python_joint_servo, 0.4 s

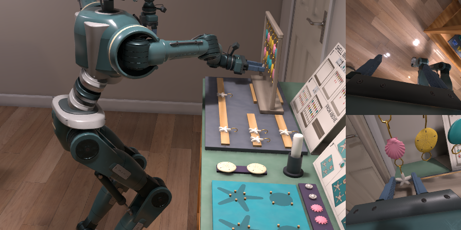R joints 87 -8 -122 53 23 -81 -63, 699 -41 89, 89 -44 -14, -45 -89 -1, 43. L joints -4 108 5 111 106 -84 22, 362 431 130, 0 0 -100, 0 -100 0, 110. Torso joints 277. Base. Camera -469 -1621 722, 39 82 -41, 91 -42 2
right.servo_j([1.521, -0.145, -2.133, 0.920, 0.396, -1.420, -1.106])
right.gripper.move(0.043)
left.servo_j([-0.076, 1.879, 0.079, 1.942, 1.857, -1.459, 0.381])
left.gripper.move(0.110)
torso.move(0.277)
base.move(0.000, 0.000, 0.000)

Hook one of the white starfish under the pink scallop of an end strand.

right.gripper.move(0.058)
